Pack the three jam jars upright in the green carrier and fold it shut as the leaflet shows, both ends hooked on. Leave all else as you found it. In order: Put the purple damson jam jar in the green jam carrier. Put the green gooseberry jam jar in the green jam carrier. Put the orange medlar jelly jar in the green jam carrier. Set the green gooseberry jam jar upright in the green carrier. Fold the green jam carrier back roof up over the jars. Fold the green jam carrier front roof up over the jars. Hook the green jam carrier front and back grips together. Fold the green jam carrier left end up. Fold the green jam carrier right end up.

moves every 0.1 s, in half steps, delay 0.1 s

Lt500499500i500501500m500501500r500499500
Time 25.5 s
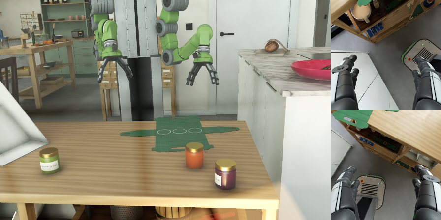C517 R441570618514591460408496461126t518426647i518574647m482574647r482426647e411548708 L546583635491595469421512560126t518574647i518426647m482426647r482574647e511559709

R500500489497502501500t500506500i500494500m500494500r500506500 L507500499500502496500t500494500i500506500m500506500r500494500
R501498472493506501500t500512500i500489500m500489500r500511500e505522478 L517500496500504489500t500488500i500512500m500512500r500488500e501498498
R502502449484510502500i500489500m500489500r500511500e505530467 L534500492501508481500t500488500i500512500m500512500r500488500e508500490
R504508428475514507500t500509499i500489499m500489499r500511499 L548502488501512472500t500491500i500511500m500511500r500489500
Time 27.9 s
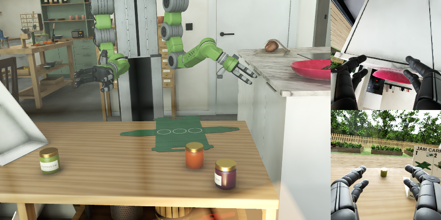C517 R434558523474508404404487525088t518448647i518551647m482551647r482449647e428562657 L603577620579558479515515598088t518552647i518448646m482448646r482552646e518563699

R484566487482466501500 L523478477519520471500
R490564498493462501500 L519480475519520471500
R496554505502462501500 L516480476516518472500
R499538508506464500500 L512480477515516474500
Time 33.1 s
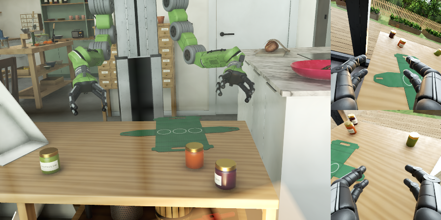C517 R431580527526565428406500465088t518448647i518551647m482551647r482449647e419541650 L566575537483544412403476506088t518552647i518448646m482448646r482552646e539551661

L494514508518522473500
L496512509517522475500
L498510510516520476500
L501508509514516482500
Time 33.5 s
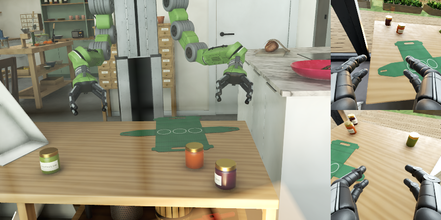C517 R431580527526565428406500465088t518448647i518551647m482551647r482449647e419541650 L565579539480558421402494520088t518552647i518448646m482448646r482552646e541547657

L500504506510512487500
hold
hold
hold
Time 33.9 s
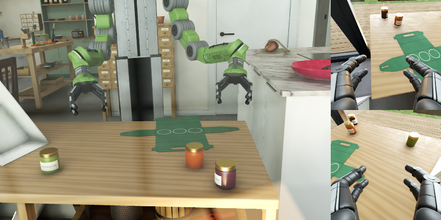C517 R431580527526565428406500465088t518448647i518551647m482551647r482449647e419541650 L565580540479564426404500527088t518552647i518448646m482448646r482552646e542545654

hold
hold
R498498504 L498498504
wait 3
B502501499
B508504495
B516508491
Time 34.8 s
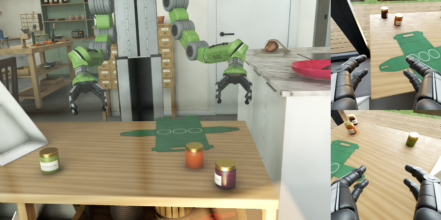C517 R430580527526564428406500466088t518448647i518551647m482551647r482449647e419541650 L565580539479564426404500527088t518552647i518448646m482448646r482552646e542545654

B524511486
B531514482
R503500497 B538517478
B544520475
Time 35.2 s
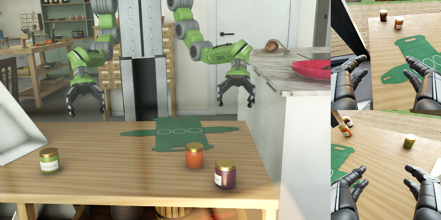C517 R430580519523565427405500470088t518448647i518551647m482551647r482449647e423541643 L564580525476564427405500532088t518552647i518448646m482448646r482552646e546545643

B548522473
B551523471
B554524469
B556525468
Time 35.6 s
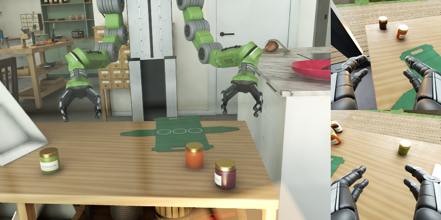C517 R428580504517565425402500478088t518448647i518551647m482551647r482449647e431541629 L563580499470564429408500539088t518552647i518448646m482448646r482552646e554545619

B555525468
B553524469
B551523471
B548521473
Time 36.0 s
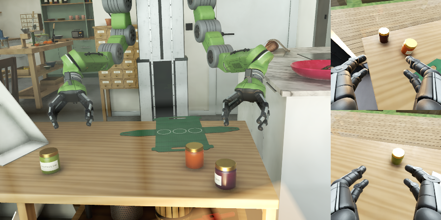C517 R424580487509565424401500487088t518448647i518551647m482551647r482449647e439541612 L558580469463564433412500548088t518552647i518448646m482448646r482552646e560545590

B543519475
B536517479
B530514483
R500496506498500499500 B523511487
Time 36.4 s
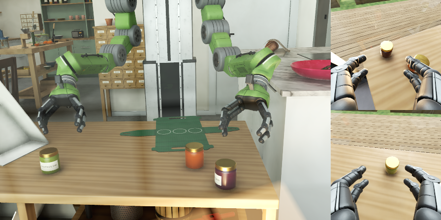C517 R420580475504565424400500494088t518448647i518551647m482551647r482449647e444541598 L552580448459564435416500554088t518552647i518448646m482448646r482552646e563546567

B515507491
hold
hold
hold
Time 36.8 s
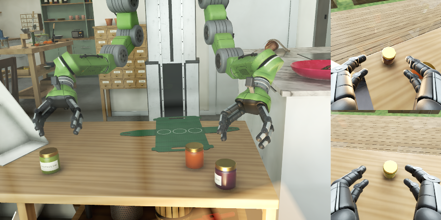C517 R419580472503564424400500496088t518448647i518551647m482551647r482449647e446541593 L550580442457564436417500556088t518552647i518448646m482448646r482552646e564546558

hold
hold
hold
hold
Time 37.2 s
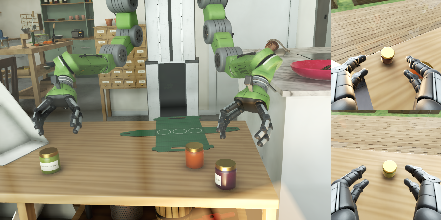C517 R418580473503564423400500496088t518448647i518551647m482551647r482449647e446541592 L550580442457564436417500556088t518552647i518448646m482448646r482552646e564545558

hold
hold
hold
hold
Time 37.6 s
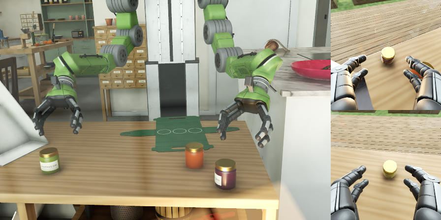C517 R419580472503564423400500496088t518448647i518551647m482551647r482449647e446541592 L550580442457564436417500556088t518552647i518448646m482448646r482552646e564545558

R500508500e500508496 L500508500e500506496
R500522500e499522497 L500522500e499520497
R501534503e499534497 L499534502e501534498
R501532503e499536497 L499532502e501536498
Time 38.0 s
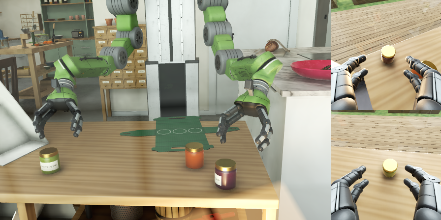C517 R419583472503564423400500496088t518448647i518551647m482551647r482449647e446543592 L550583442457564436417500556088t518552647i518448646m482448646r482552646e564547558

R501522503e499526497 L501522503e501524498
L501506503
hold
hold
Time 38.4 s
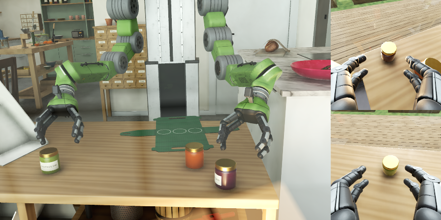C517 R419587472503564423400500496088t518448647i518551647m482551647r482449647e446548592 L550587442457564436417500556088t518552647i518448646m482448646r482552646e564553558

R499500502
hold
R497500503
R491500505
R484498506500502500500
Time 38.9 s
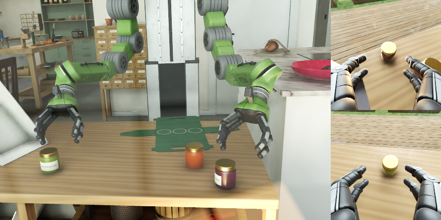C517 R418588472503564423400500496088t518448647i518551647m482551647r482449647e446548592 L550587442457564436417500556088t518552647i518448646m482448646r482552646e564553558

R482498508
R484498508
hold
hold
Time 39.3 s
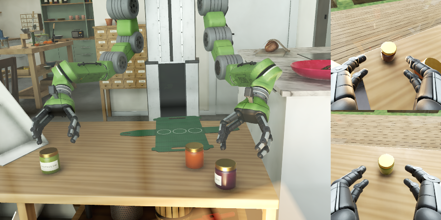C517 R415588473502564423400500497088t518448647i518551647m482551647r482449647e445548592 L550587442457564436417500556088t518552647i518448646m482448646r482552646e564553558

hold
L494500500
L486502496500502500500
L483502495
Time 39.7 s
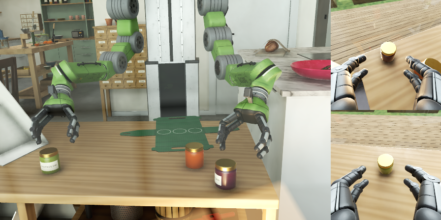C517 R415588474502564423400500497088t518448647i518551647m482551647r482449647e445548592 L549588442457564436417500556088t518552647i518448646m482448646r482552646e563553558

L484502496500502500500
hold
L497498501
hold
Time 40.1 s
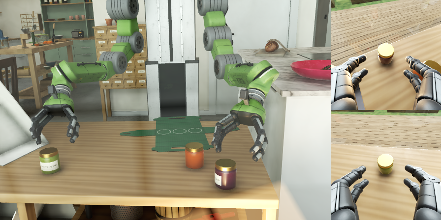C517 R415588474502564423400500497088t518448647i518551647m482551647r482449647e445548592 L546588441456564437418500557088t518552647i518448646m482448646r482552646e563552557

hold
R500508494t500505500i500498500m500498500r500502500 L494506493t500494500i500504500m500504500r500496500
R501520481t500507500i500496500m500496500r500504500 L486516486t500492500i500506500m500506500r500494500
R501532466 L478528474
R502540458i500496500m500496500r500504500 L473538467t500498500i500506500m500506500r500494500
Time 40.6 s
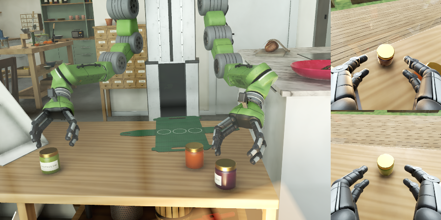C517 R415591471502564423400500497081t518453647i518549647m482549647r482451647e444548591 L545591438456564437418500557079t518546647i518452646m482452646r482548646e562551555

R501538457i500496500m500496500r500504500 L472538464i500506500m500506500r500494500
R501534461i500496500m500496500r500504500 L476534468i500506500m500506500r500494500
R502524470t500501500i500496500m500496500r500504500 L481524477t500498500i500505500m500505500r500495500
R501516481t500502500i500496500m500496500r500504500 L488516486t500496500i500505500m500505500r500495500
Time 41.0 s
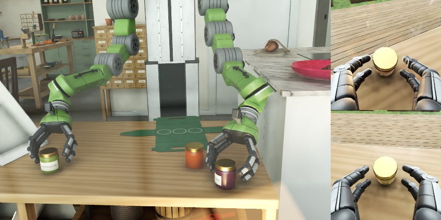C517 R415599461502565424400500497075t518454647i518545647m482545647r482455647e442548582 L539599430456564437418500557071t518546647i518458646m482458646r482542646e560544547

R501506492t500503500i500496500m500496500r500504500 L495506496t500495500i500505500m500505500r500495500
R501500498t500503500i500495500m500495500r500505500 Lt500495500i500505500m500505500r500495500
Rt500504500i500495500m500495500r500505500 L500498504t500495500i500505500m500505500r500495500
Rt500505500i500495500m500495500r500505500 Lt500495500i500505500m500505500r500495500
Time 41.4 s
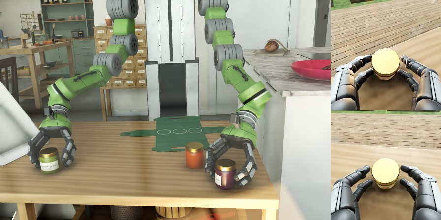C517 R415601459502564423400500497068t518457647i518541647m482541647r482459647e441548579 L538601429456564437418500557062t518541647i518463646m482463646r482537646e560541543

Ri500495500m500495500r500505500 Lt500495500i500505500m500505500r500495500
Rt500505500i500495500m500495500r500505500 Lt500495500i500505500m500505500r500495500
Rt500505500i500495500m500495500r500505500 Lt500495500i500504500m500499500r500496500
Rt500505500i500495500m500495500r500505500 Lt500495500i500504500m500499500r500496500
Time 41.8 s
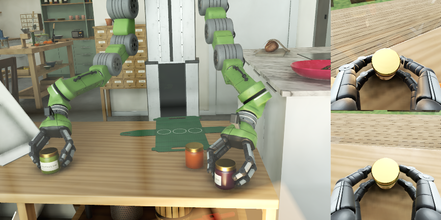C517 R415601459502564423400500497056t518463647i518535647m482535647r482465647e441548579 L538601429456564437418500557050t518534647i518469646m482467646r482532646e560541543

Rt500506500i500494500m500494500r500506500 Lt500495500i500499500r500501500
Rt500506500i500494500m500494500r500506500 Lt500495500r500501500
Rt500506500i500494500m500498500r500501500 Lt500495500
R501492503t500502499i500497499m500497499r500503499 L499492502t500497499i500505499m500504499r500495499
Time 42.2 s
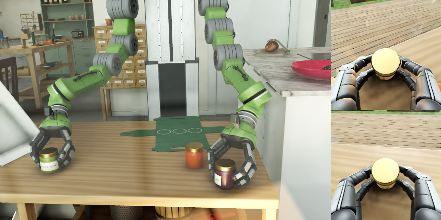C517 R415601459502564423400500497046t518469647i518531647m482531647r482468647e441548579 L538601429456564437418500557045t518529647i518468646m482466646r482532646e560541543

R501484503t500507498i500489497m500489497r500511497 L501482503t500493498i500514498m500513498r500487498
R506472507t500512496i500482494m500481494r500520494 L501466513500504500500t500488496i500521495m500521495r500480495
R517462516500496500500t500515496i500478493m500478493r500523493 L503454529500508500500t500487496i500521494m500521495r500480494
R537464531500490500500m500479494 L506452554498518499500i500518495m500519495
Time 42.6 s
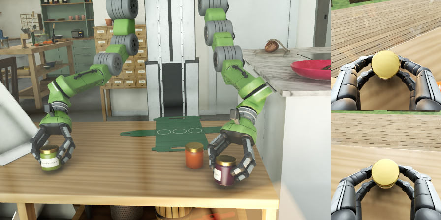C517 R416597460502565424400500497042t518471646i518529646m482529646r482470646e442547580 L538597430455565438419500558040t518527646i518471646m482469646r482529646e560542545

R556476547498484499500 L508458579498528499500
R573488559498480499500 L511470598499534502500
R581494562500478500500 L510480606501538503500
R584498563500478500500 L505488608502540501500
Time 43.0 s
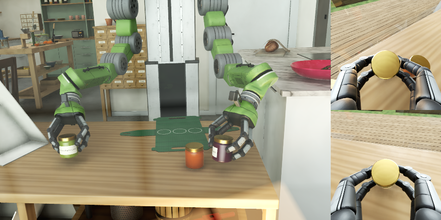C517 R429593470511564424401500485041t519471646i518528646m482529646r482470646e446549589 L539590448444564448432500573039t519527646i518472646m482469646r482529646e562551556

R584498563500476500500 L497492607500542500500
R585500566501476498500 L483494603499540502500
R583498565501476498500 L471494596501538503500
R583500565499476497500 L468494578502532501500
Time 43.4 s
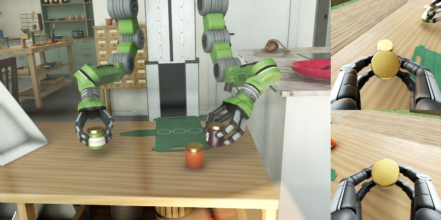C517 R447593484523565427405500469041t519471646i518528646m482529646r482470646e452551603 L537588470432564465455501589039t519527646i518472646m482469646r482529646e564557567

R583498565498476499500 L474496552502522501500
R585500566500476500500 L483498530502514501500
R586500564501476498500
R586498564501476498500
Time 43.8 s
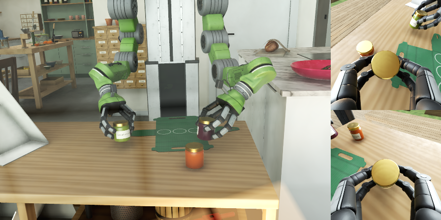C517 R465593498535565432411499454041t519471646i518528646m482529646r482470646e456551615 L532588480428565475468500595039t519527646i518472646m482469646r482529646e562558571

R585498566501476498500
R585500566501476498500
R585498566499474497500
R585498566499474497500e494508536 Le501498498
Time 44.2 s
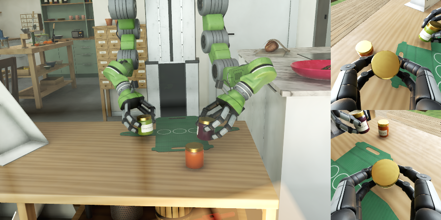C517 R483593511546565439420500440041t519471646i518528646m482529646r482470646e457550626 L532588480428565476468500595039t519527646i518472646m482469646r482529646e562558571

R583500565501476498500e488522534 Le501496498
R582500564500478500500e486520529 Le499508502
R579498561500478500500e483516521 Le501502498
R564498550501480498500e486514512 L499496502e501498498
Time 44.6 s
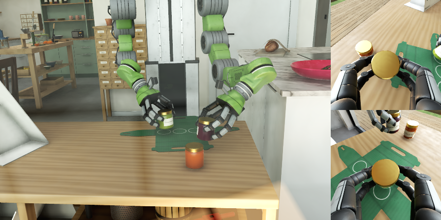C517 R501593525555565447431499428041t519471646i518528646m482529646r482470646e454553634 L532588480428565476468500595039t519527646i518472646m482469646r482529646e562558571

R544498534501486498500
R525498519501492498500
R511498511
hold
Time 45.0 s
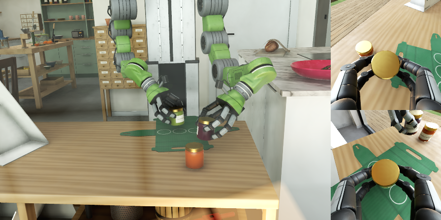C517 R509593531559565452437500422041t519471646i518528646m482529646r482470646e452554636 L532588480428565476468500595039t519527646i518472646m482469646r482529646e562558571

hold
R500500500
R503504499
R505510498
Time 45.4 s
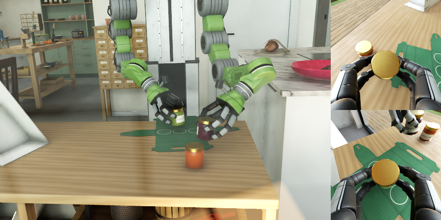C517 R510593531560565452437500422041t519471646i518528646m482529646r482470646e452554635 L532588480428565476468500595039t519527646i518472646m482469646r482529646e562558571

R508516497
R508522497
R507522499
R502518501498500499500
